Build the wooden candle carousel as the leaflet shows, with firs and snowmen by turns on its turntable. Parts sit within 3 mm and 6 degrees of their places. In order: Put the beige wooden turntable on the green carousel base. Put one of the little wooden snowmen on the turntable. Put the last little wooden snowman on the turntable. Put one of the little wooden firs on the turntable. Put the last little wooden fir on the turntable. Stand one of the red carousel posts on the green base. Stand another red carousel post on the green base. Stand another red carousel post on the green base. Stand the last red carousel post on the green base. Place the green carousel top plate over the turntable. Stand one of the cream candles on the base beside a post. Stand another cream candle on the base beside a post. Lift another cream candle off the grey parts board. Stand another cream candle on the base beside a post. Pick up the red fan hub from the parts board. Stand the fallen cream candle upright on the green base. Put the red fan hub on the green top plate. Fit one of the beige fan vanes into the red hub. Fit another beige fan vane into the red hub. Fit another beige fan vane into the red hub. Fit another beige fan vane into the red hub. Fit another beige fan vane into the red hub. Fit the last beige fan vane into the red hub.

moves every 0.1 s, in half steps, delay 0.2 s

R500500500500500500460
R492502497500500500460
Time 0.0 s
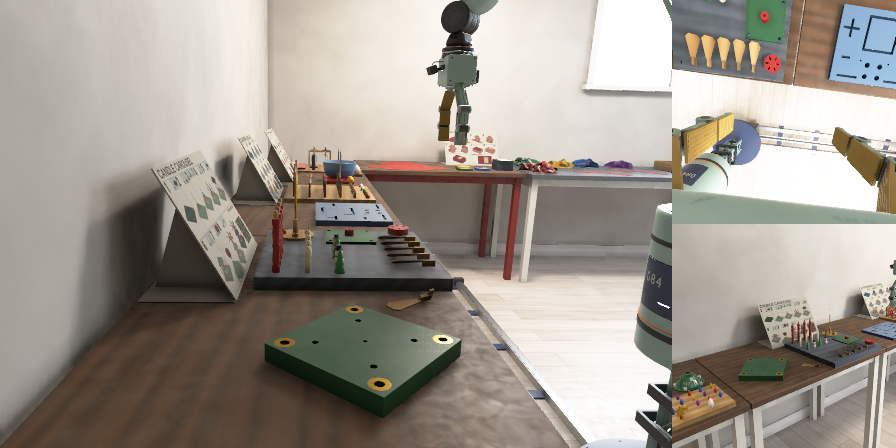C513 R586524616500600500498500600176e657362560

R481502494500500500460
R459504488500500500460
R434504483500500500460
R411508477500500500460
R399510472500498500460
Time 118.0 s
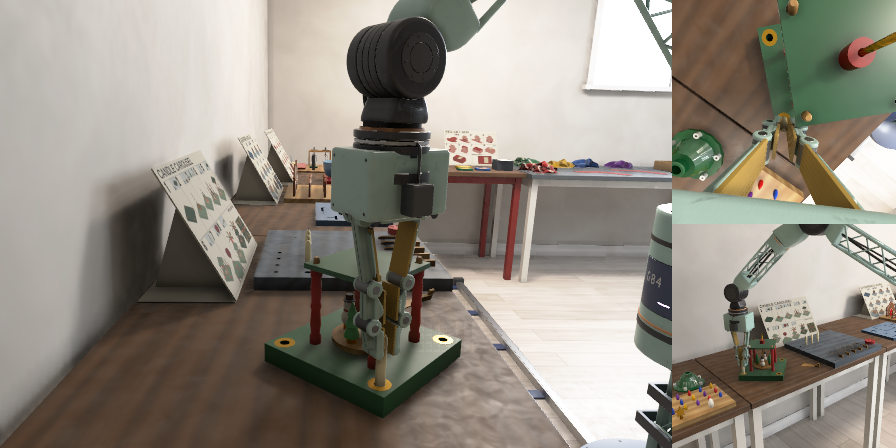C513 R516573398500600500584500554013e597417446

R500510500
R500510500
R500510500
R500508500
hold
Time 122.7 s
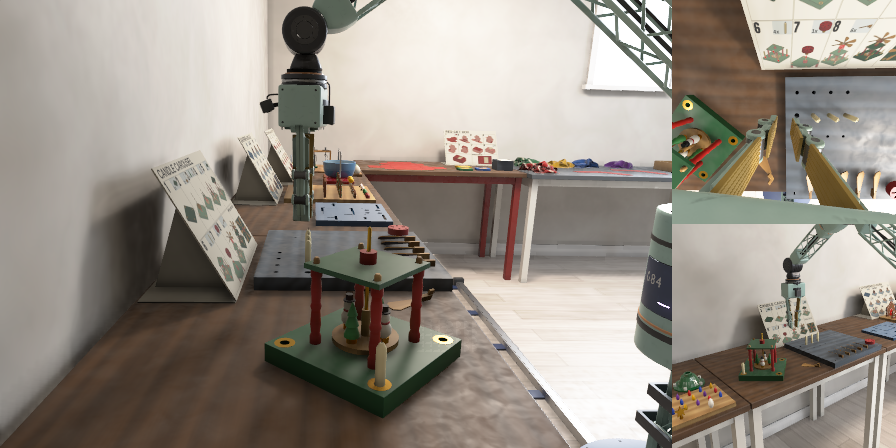C513 R485553507500600498506502600028e586407511

R507556572502488500500
R505562544502492500500
R504562520
R502558504504498502500
R500552500
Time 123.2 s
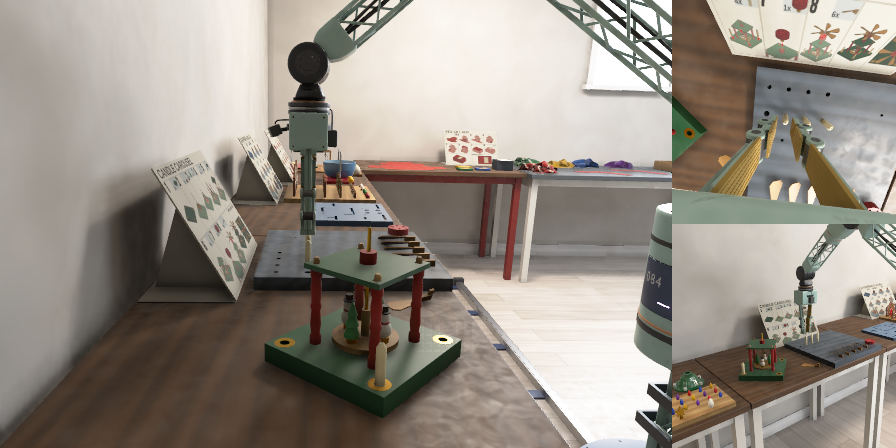C513 R487567523500600499496501600028e582413520

R500536498
R500520498
R500508498
hold
R500500500
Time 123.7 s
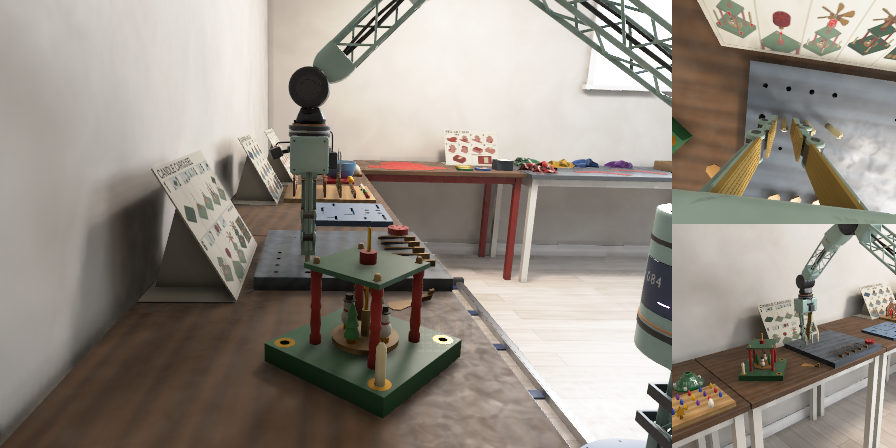C513 R487576523500600500496500600028e579417520

hold
R500500502500500500480
hold
hold
hold
hold
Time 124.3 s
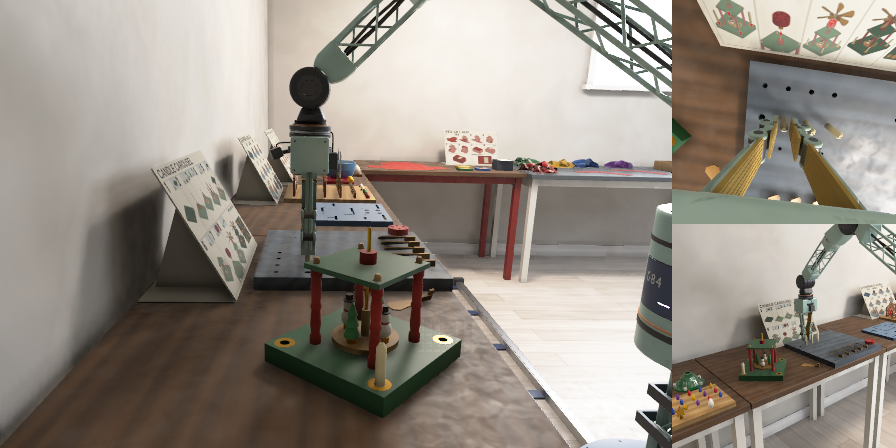C513 R487576523500600500496500600013e579417520

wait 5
R500498500
R500488500
R500474500
R502458500
R510450495
R528454481
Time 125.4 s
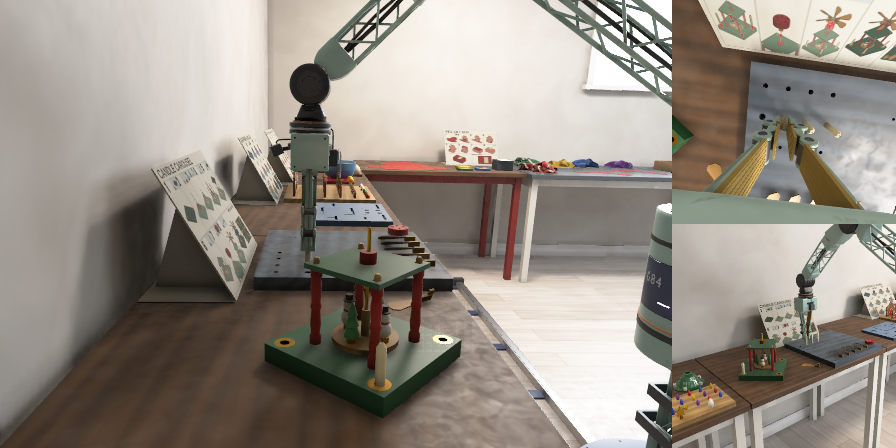C513 R487573523500600500496500600013e580415520

R549464465
R567476449
R580480439
R584484433
R581488431
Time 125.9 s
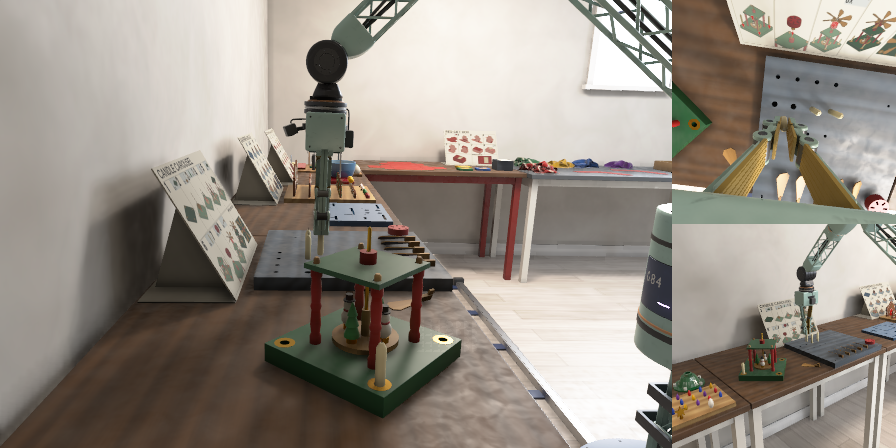C513 R499563515498600501496499600013e592400514

R579494428
R577496424
R570496418
R566496415
R559496409
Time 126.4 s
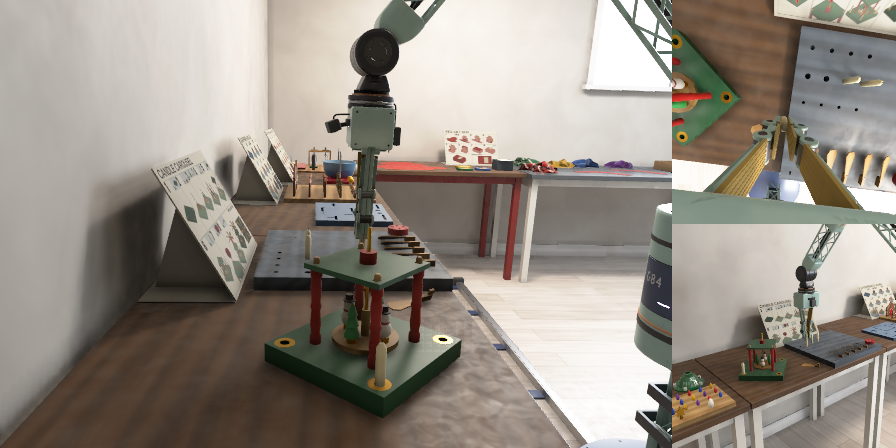C513 R520560495498600501496499600013e603389502

R555500406
R548500403
R542502401
R536502398
R531506396
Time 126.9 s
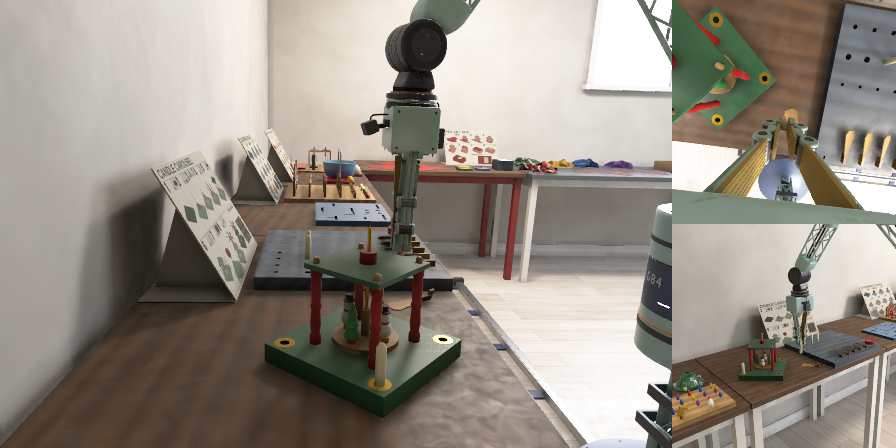C513 R534560474499600502496498600013e609385490

R527508395
R524510397
R518516404
R513520416
R508528437
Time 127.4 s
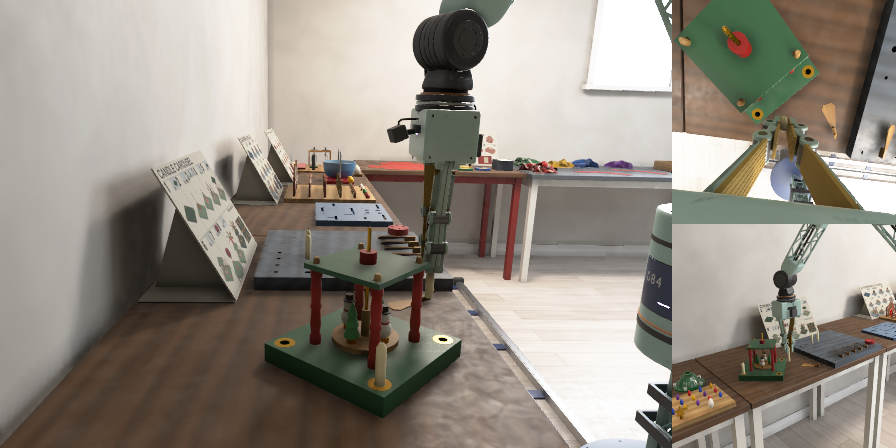C513 R543562444500600502496498600013e613388471

R506532459
R500528480
R499518494
hold
R500502500
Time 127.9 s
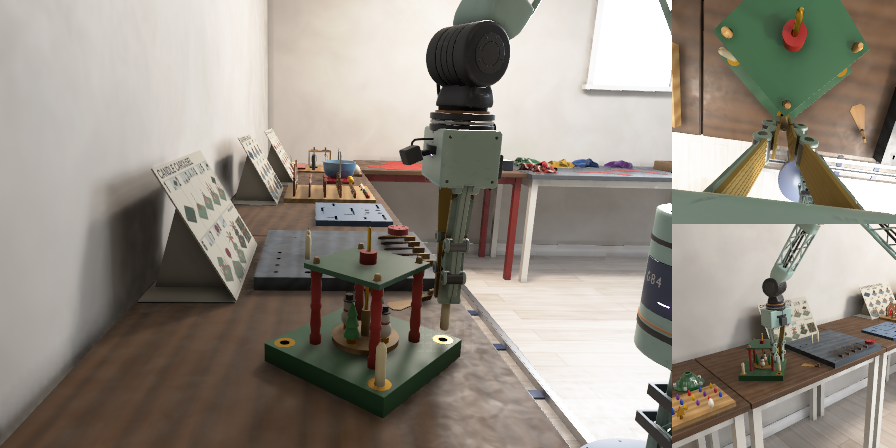C513 R545568431500600501496499600013e611392464

hold
hold
R500502500
R500504500
R500508500
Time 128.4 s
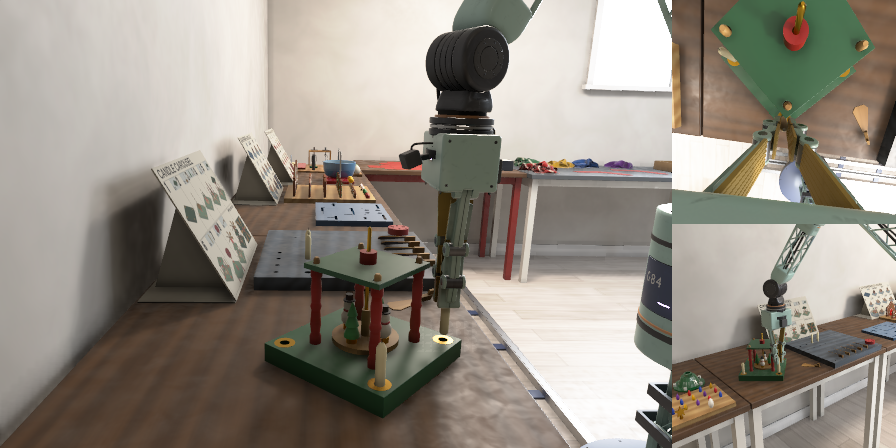C513 R545569431500600500496500600013e611392464

R500510500
R500510500
R500510500500500502500
R500510500
R500510500
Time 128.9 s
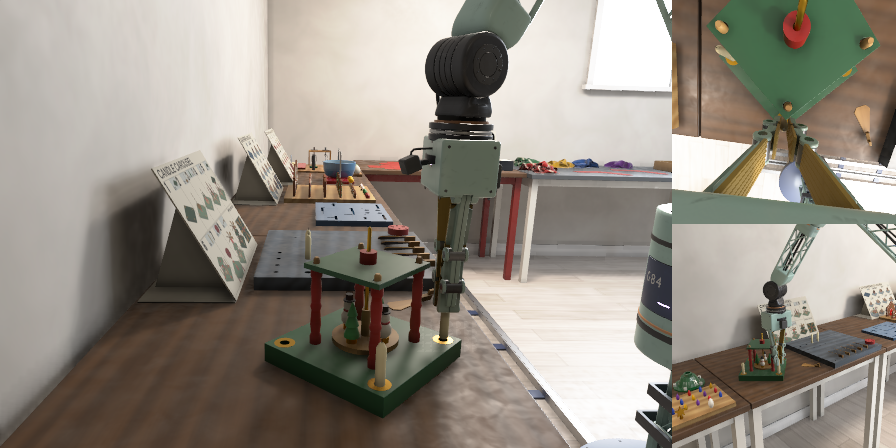C513 R545571431500600500496500600013e610394463

R500510500
R500510500
R500510500
R500510500
R500510500
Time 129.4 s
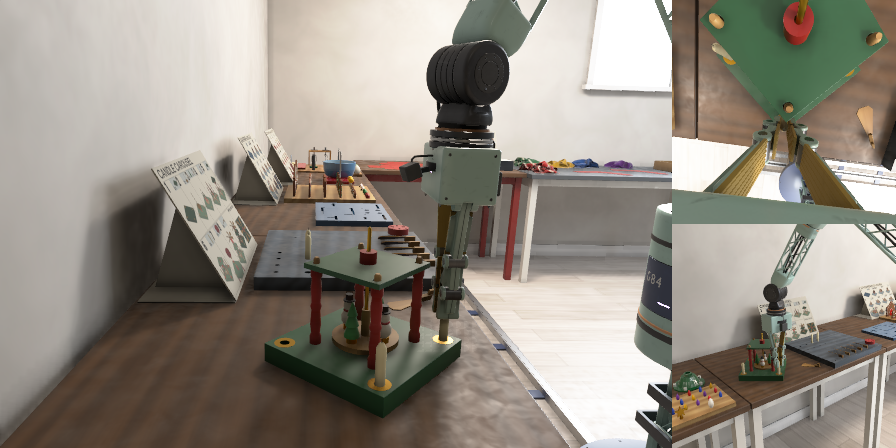C513 R545574431499600500496500600013e609395463

R500512500
R500510500
hold
R500500500
hold
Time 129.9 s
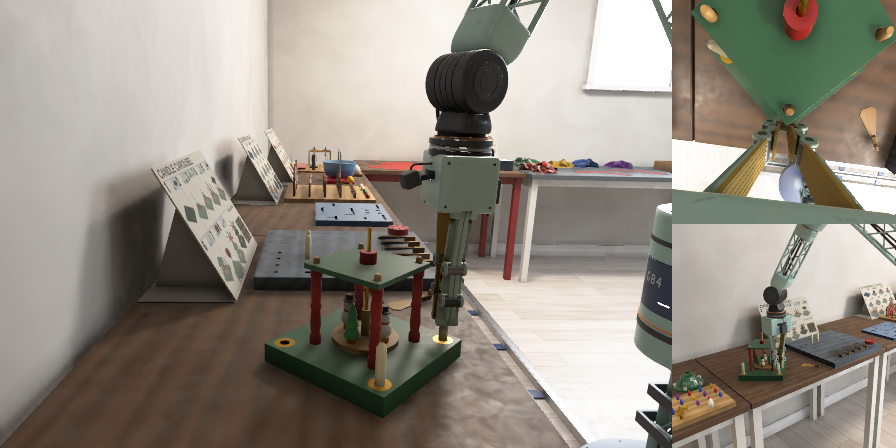C513 R545576431499600500496500600013e608396462

hold
hold
hold
hold
R500500500500500500515
hold
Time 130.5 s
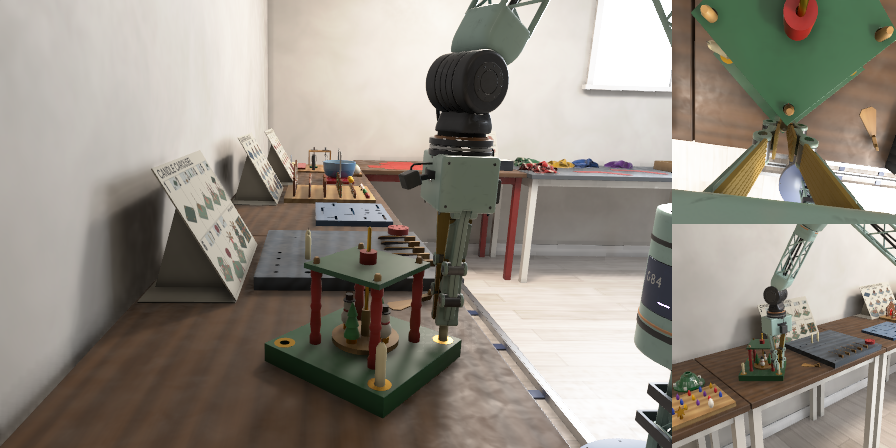C513 R545576431499600500496500600013e608396462

hold
hold
R500496500
R500486500
R500472500
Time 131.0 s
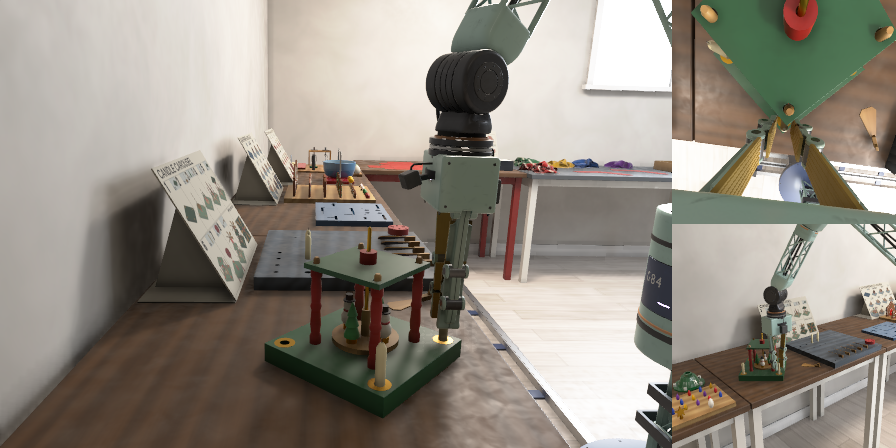C513 R545576431499600500496500600028e608396462

R500456500
R501448508
R505452528
R505462552
R506472578500500498500
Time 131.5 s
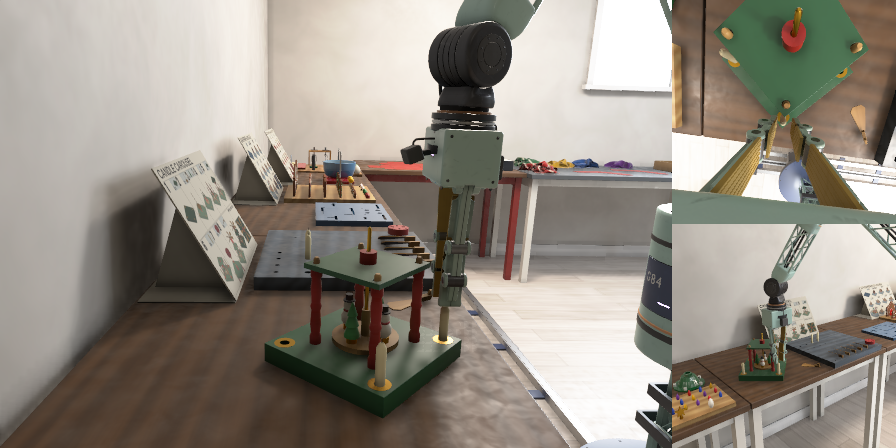C513 R545565434499600500496500600028e613389466

R506478598
R505484608
R501488610
R497492611
R493494609
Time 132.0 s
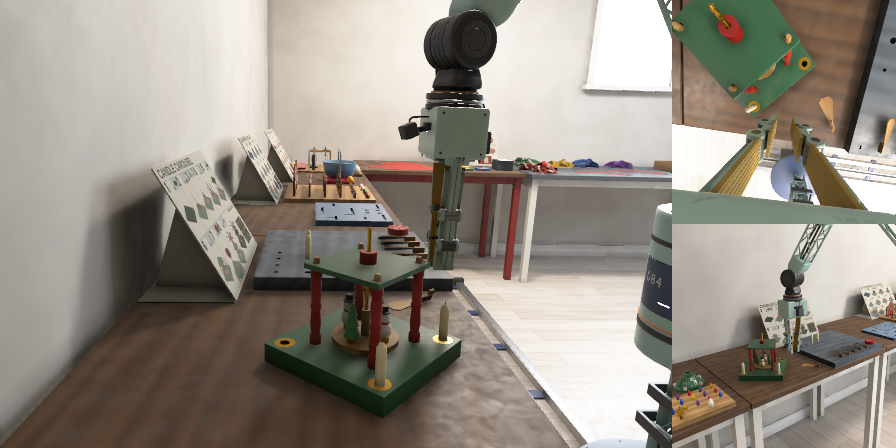C513 R546559459499600499495501600028e616382483

R485496608
R477496607
R467498606
R458498603
R450498598
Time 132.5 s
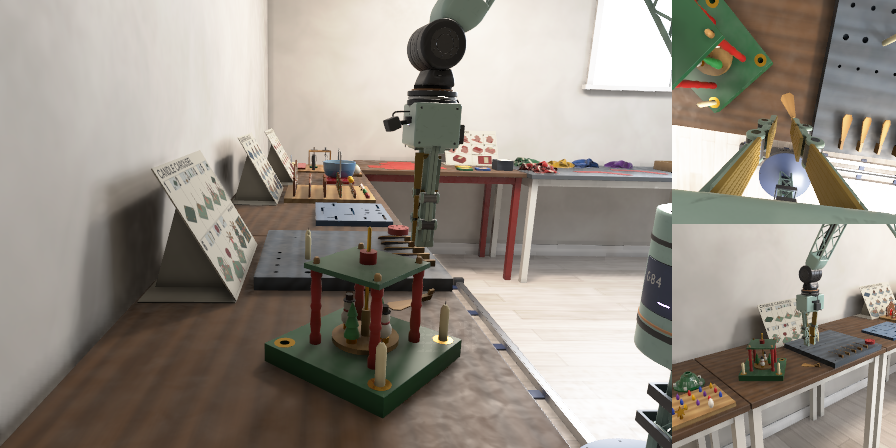C513 R542558488499600498495501600028e614380500

R439500593
R431502588
R422504580
R417504573
R412504567
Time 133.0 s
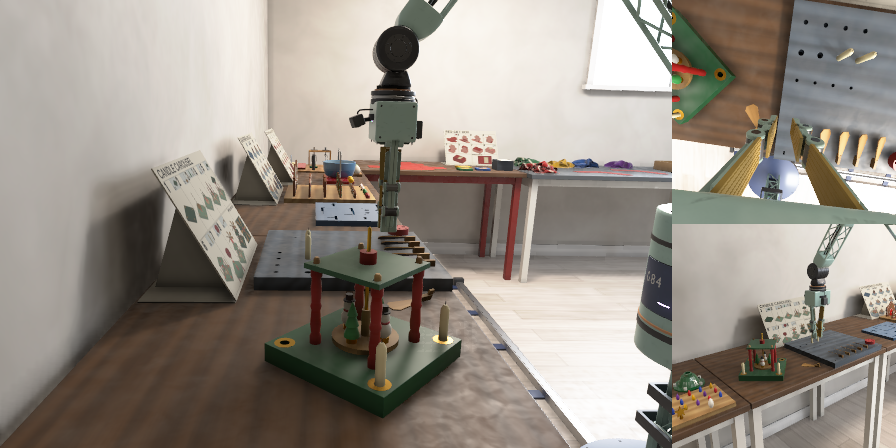C513 R528558510500600499495501600028e607385511

R408506564
R404508560
R403514554
R408516548502500504500
R420520540
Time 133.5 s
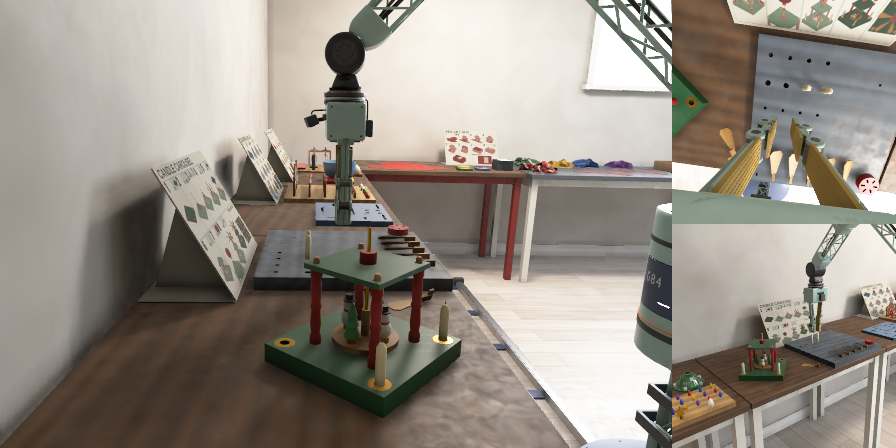C513 R504559527501600499496501600028e595397522

R433528531
R455542517
R477552508
R490554503
R496548500
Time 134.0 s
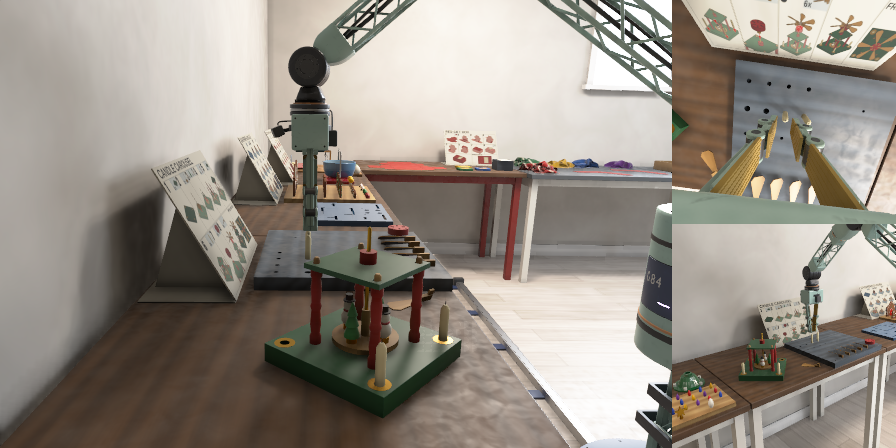C513 R487568536502600500495501600028e581414527

R500536498
R500522498500500502500
hold
hold
hold
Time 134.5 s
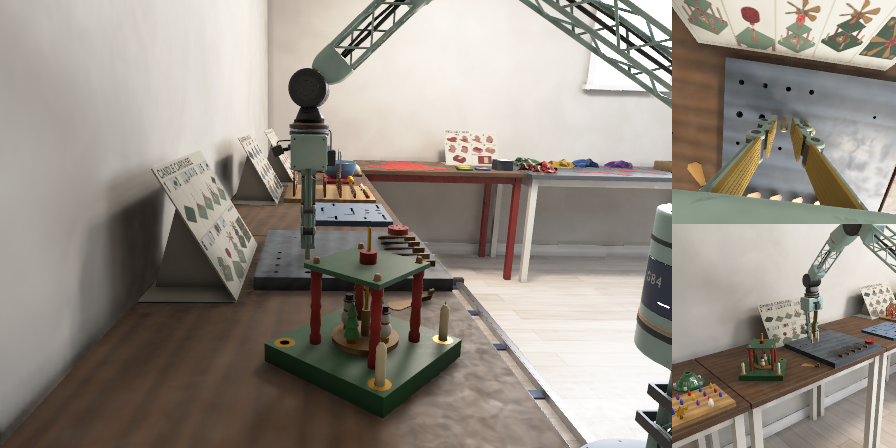C513 R486576536500600500495500600028e578418527

hold
R500502500500500500479
hold
R500500500
hold
hold
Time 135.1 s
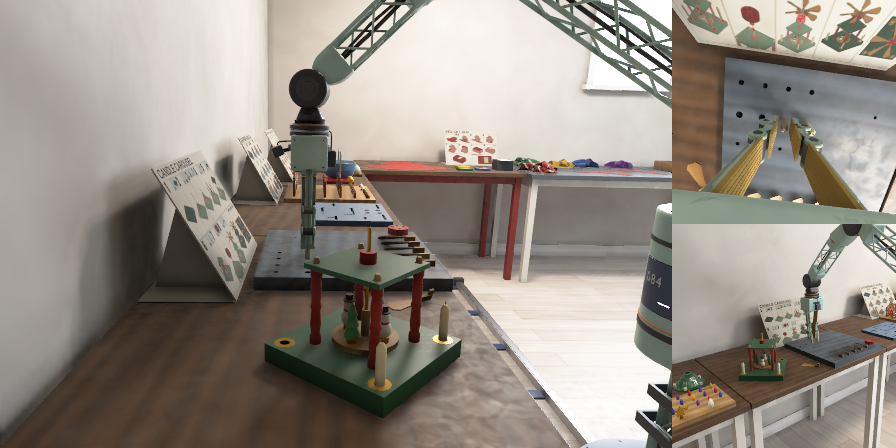C513 R486576536500600500495500600013e578418527

hold
R500496500
R500484500
R500470498
R499454494
R500448482
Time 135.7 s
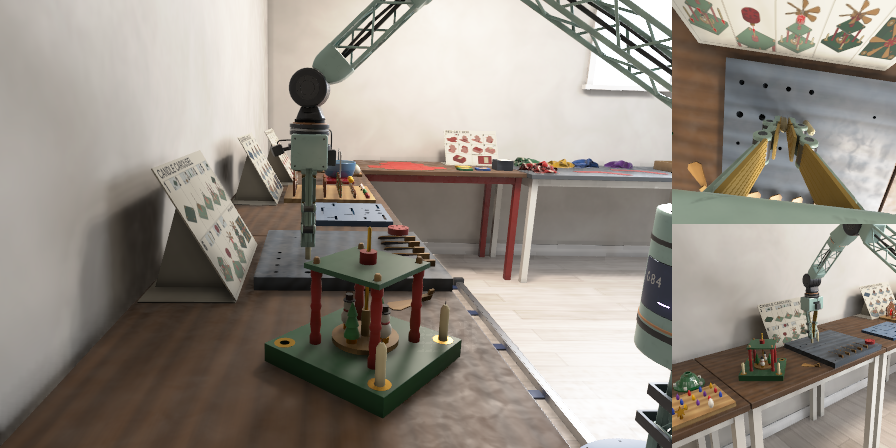C513 R486574536500600500495500600013e580416527

R499454456
R496466426
R496478402
R497484390
R496488388
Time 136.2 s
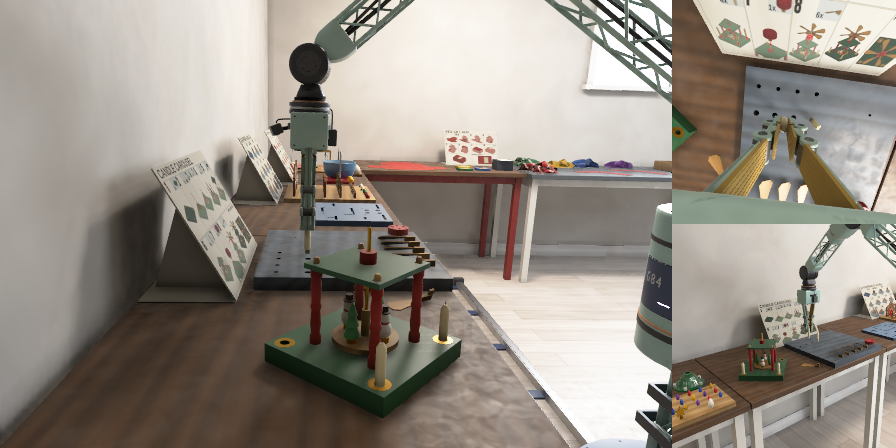C513 R486563527499600500496500600013e583411522

R496492388
R494494386
R494496386
R496498386
R496500386
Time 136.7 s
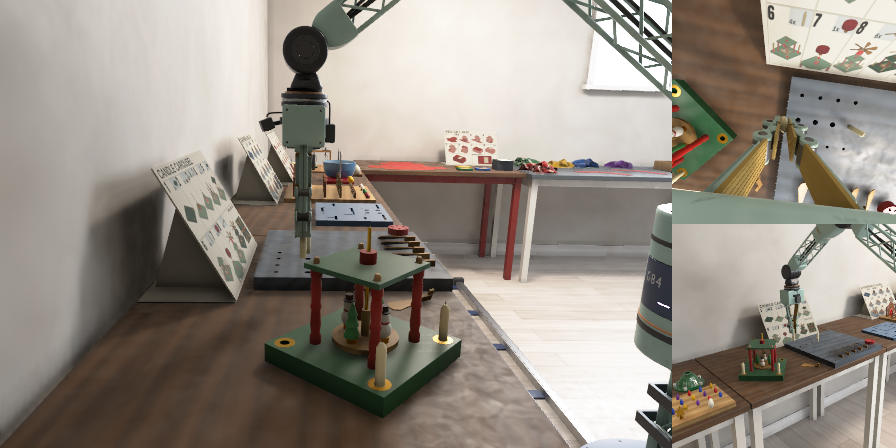C513 R485560494500600501496499600013e583411501

R496498388
R496500386
R496502386
R494506386
R496506388
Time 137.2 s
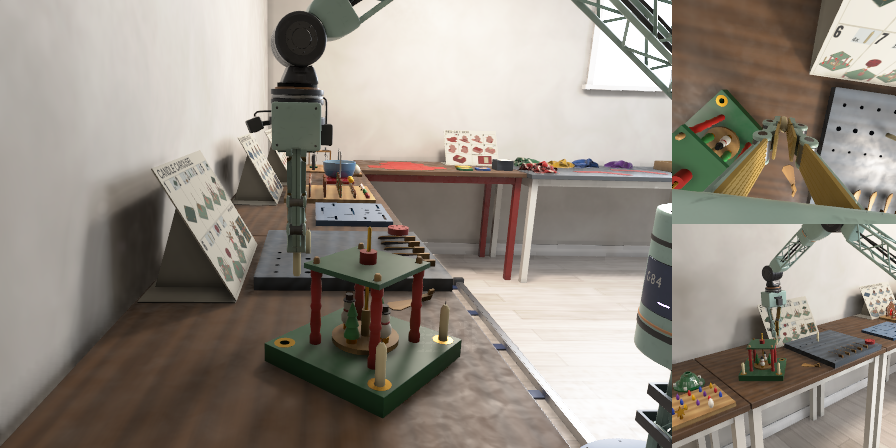C513 R484560463500600501496499600013e583416483

R497508390
R495514396
R497522408
R497528430
R497532454
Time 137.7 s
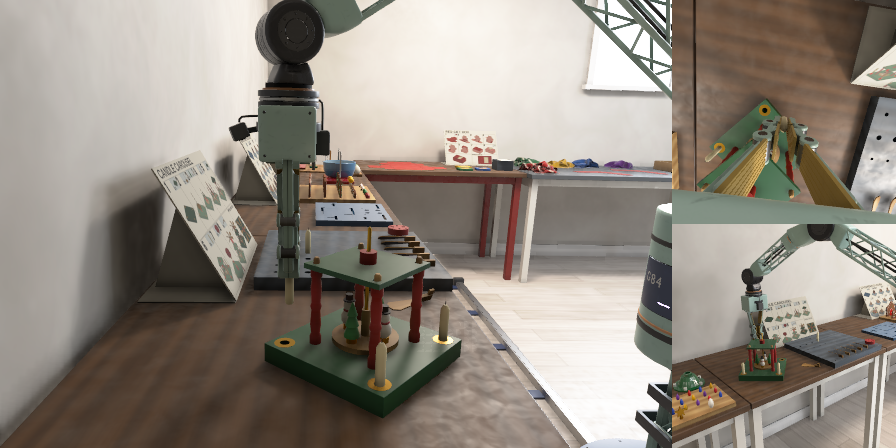C513 R483562437501600501496499600013e582424470

R498528480
R500522496
hold
hold
hold
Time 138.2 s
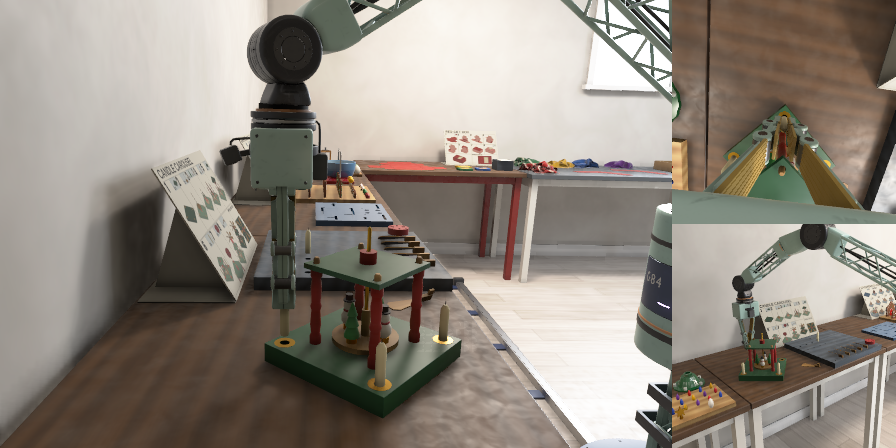C513 R482569426500600500495500600013e580430464

hold
R500490500
R500480500
R500474500502500496500
R498480500501500490500
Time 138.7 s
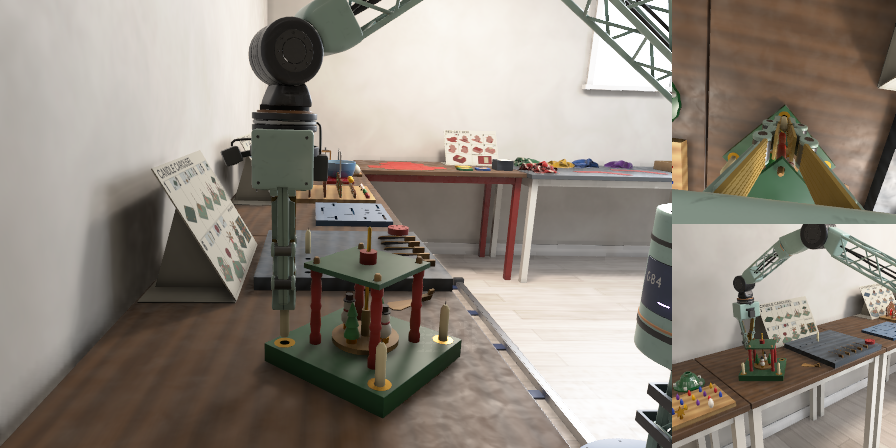C513 R482568426500600500495500600013e580430464

R494492499500500480500
R492498499502500476500
R492506501502500476500
R494506501500500480500
R496504502501500486500
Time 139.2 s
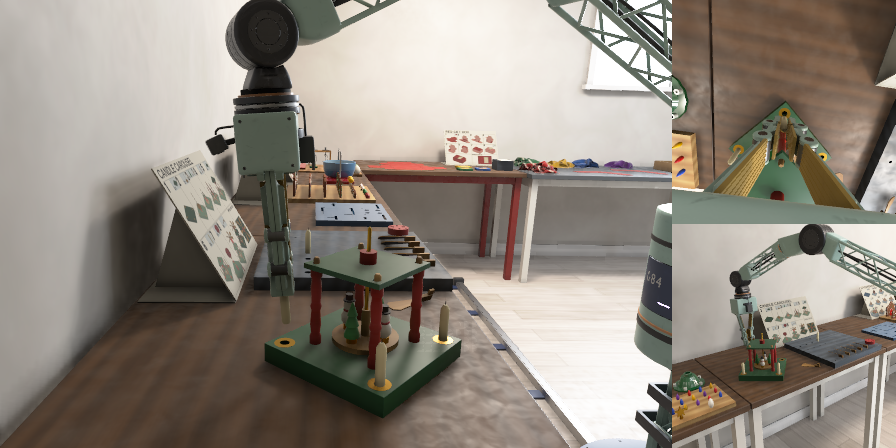C513 R481564426511599501495500600013e576438464

R498502502
R498502500500500496500
hold
hold
hold
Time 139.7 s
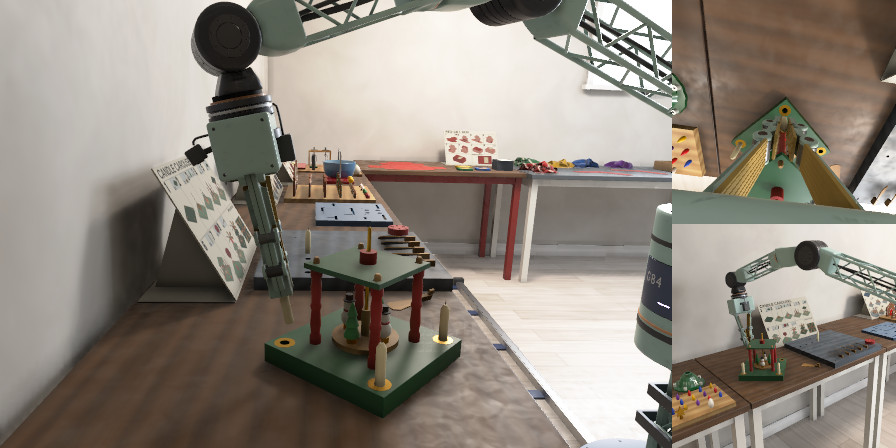C513 R480564426521598501495500600013e570452464

hold
R500504502
R500508502500500502500
R500510500
R500510498
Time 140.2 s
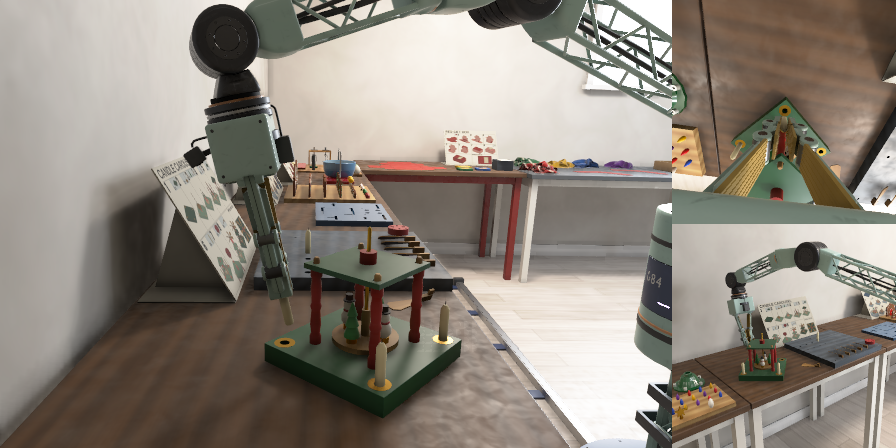C513 R480565426522598501495500600013e570452464

R500510500
R502510500
R500510500
R500510500
R500510500
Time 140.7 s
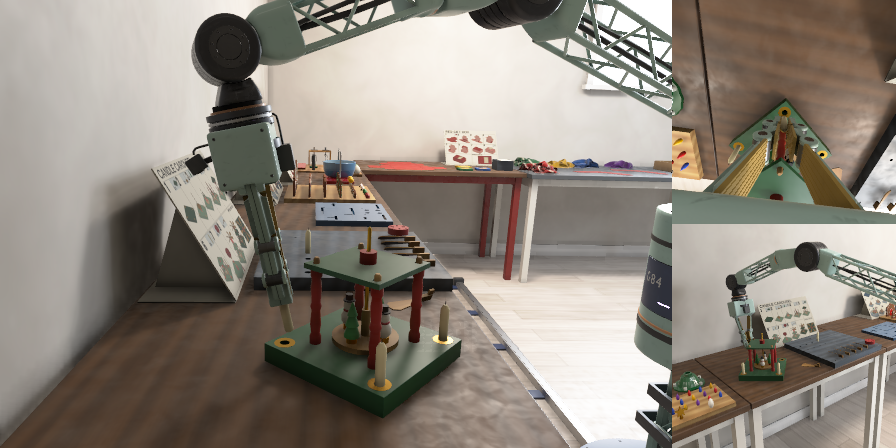C513 R480568426521598501495500600013e569453463

R500510500
R500510500
R500510500
R500508500
R500510500
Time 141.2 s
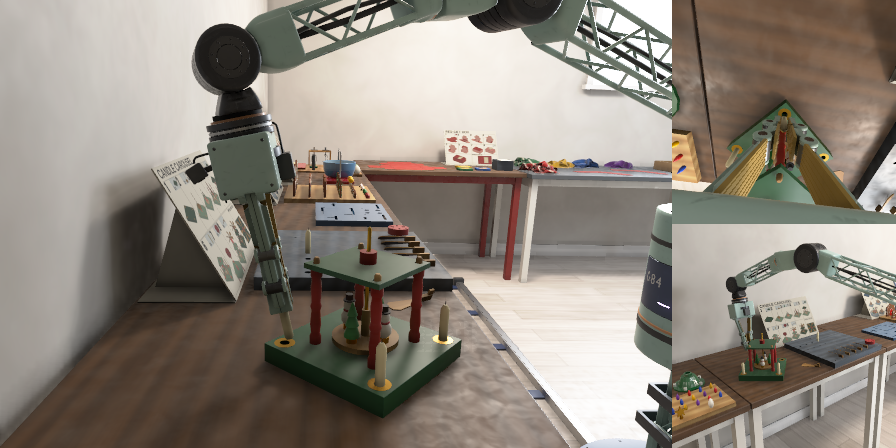C513 R481571426521598501495500600013e569454463

R500506500
hold
hold
R500500500500500500515
hold
hold
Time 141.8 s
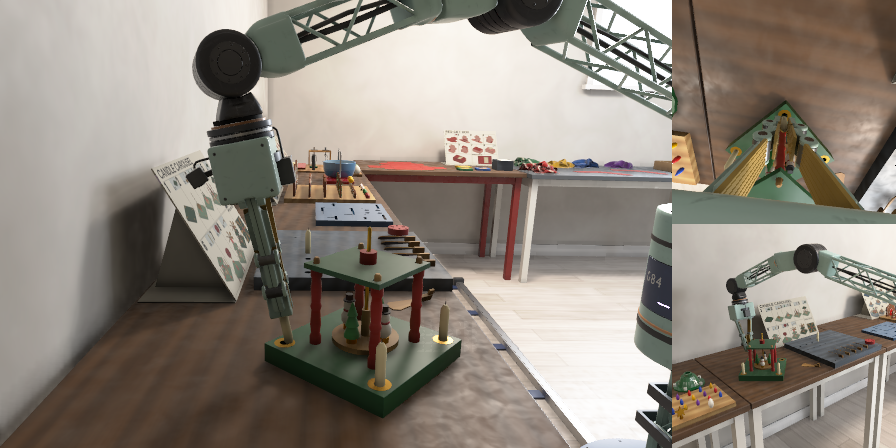C513 R480572426521598501495500600013e569454463

hold
hold
hold
R500498500
R500488500
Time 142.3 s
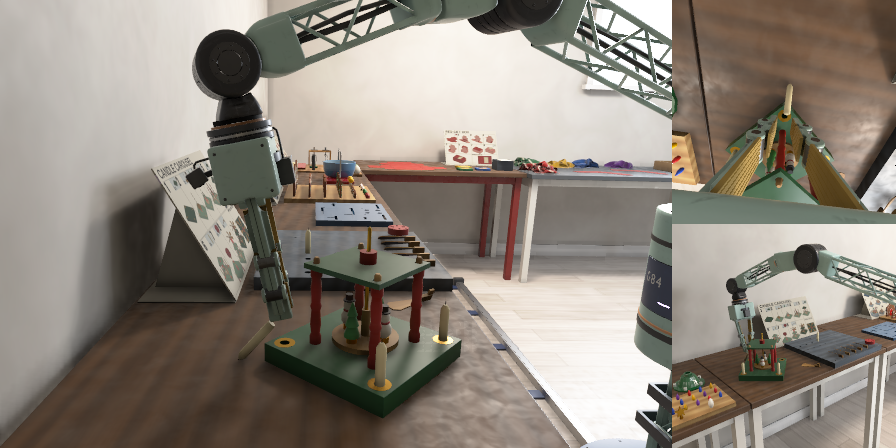C513 R480572426521598501495500600028e569454463

R500474500
R500456500
R500448504
R500450524
R503460548500500500500
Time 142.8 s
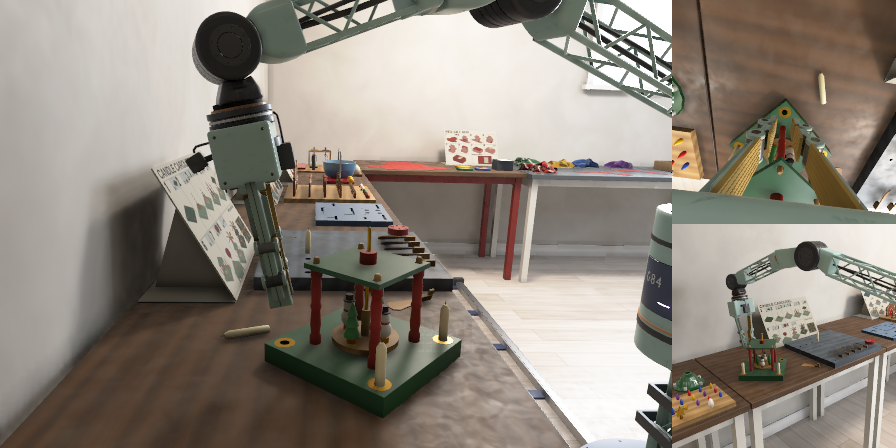C513 R480565426521598501495500600028e570452463

R504470576500502502500
R506478594500500504500
R503486608500500504500
R506490612500500504500
R506494612500500504500
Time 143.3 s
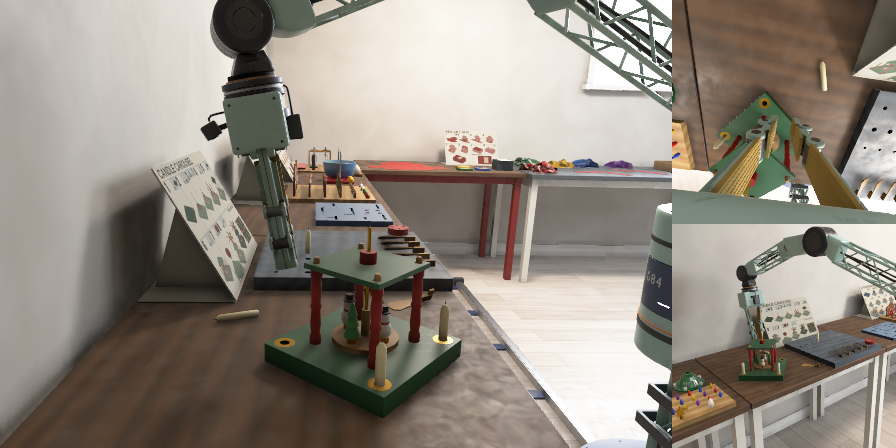C513 R481556447518598501496500600028e574434476

R505496610501500506500
R503498610503500506500
R506498612503500506500
R505498610503500506500
R505500610503500506500
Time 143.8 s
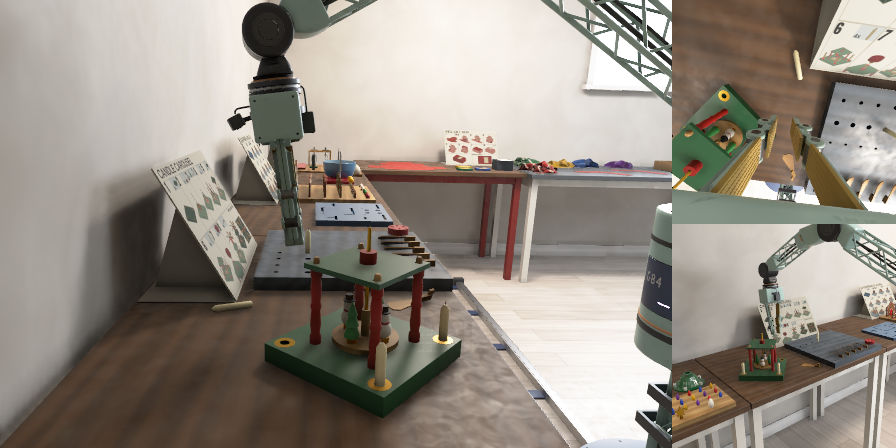C513 R483556474513599500496501600028e577423490

R505502610503500506500
R504504612501500506500
R504502612501500508500
R506506612503500508500
R505506610503500506500
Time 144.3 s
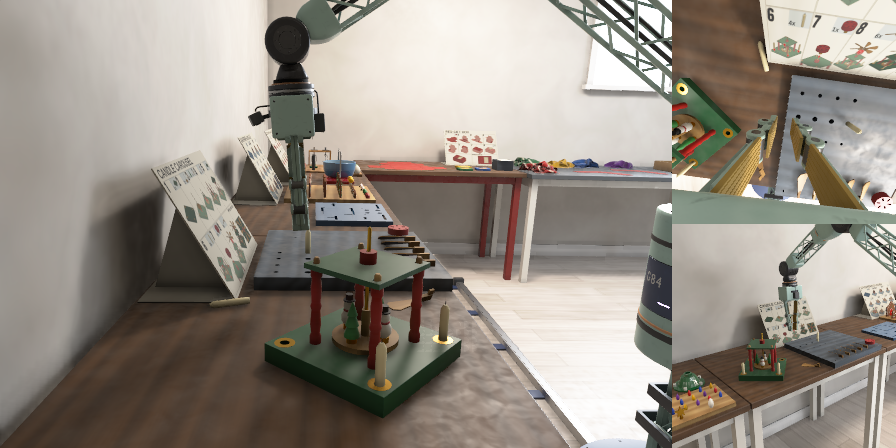C513 R484557506507600499496501600028e581414511

R505506610503500506500
R503512610
R505516606502500504500
R504522594502500504500
R506526578502500504500
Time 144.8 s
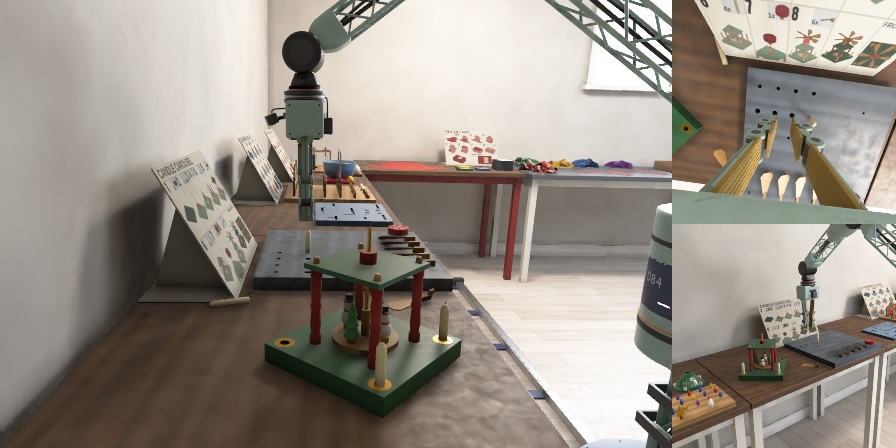C513 R485559536502600499496501600028e583412527

R501538552
R501552528
R499554510
R500550502502500502500
R500538500
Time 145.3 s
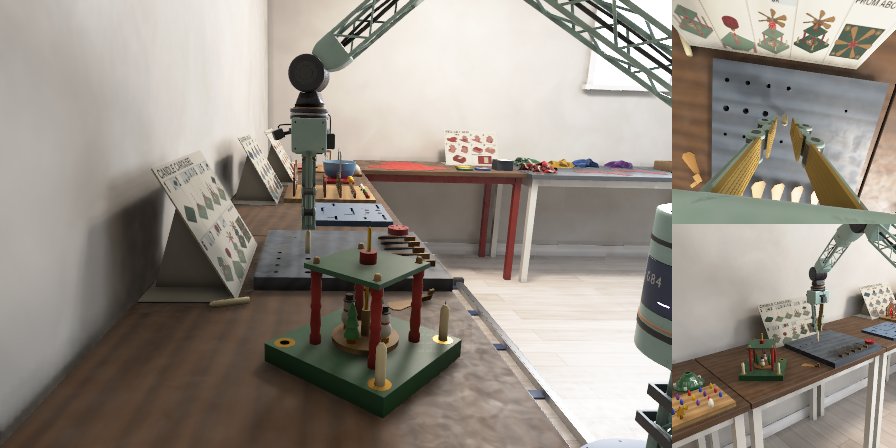C513 R486570548501600499495501600028e580417535

R500524498
R500510498
hold
hold
R500500500
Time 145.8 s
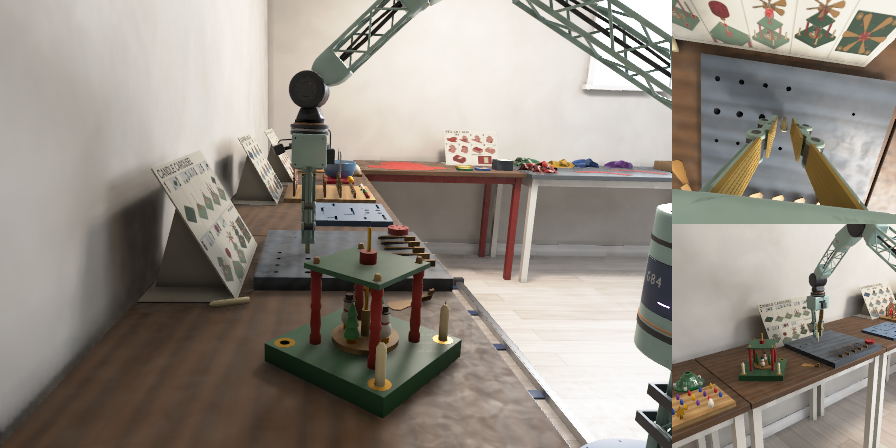C513 R486576548500600500495500600028e578419535

R500502500500500500480
hold
hold
hold
hold
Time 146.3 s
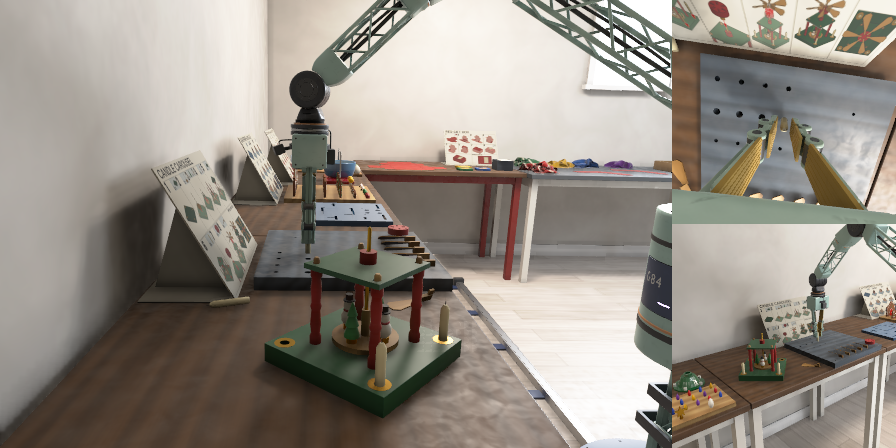C513 R486576548500600500495500600020e578419535

hold
R500498500
R500486500
R500472500
R502456496500502500500
R503448488500504500500
R510450463500510498500
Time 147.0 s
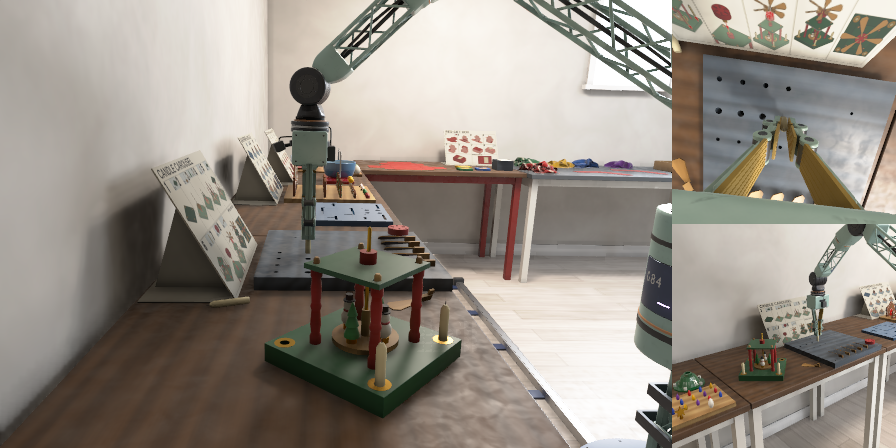C513 R486572548500600500496500600013e581416534

R518460438500516498500
R525474413502524498500
R530480398500530498500
R529488392500534498500
R529492394498536498500
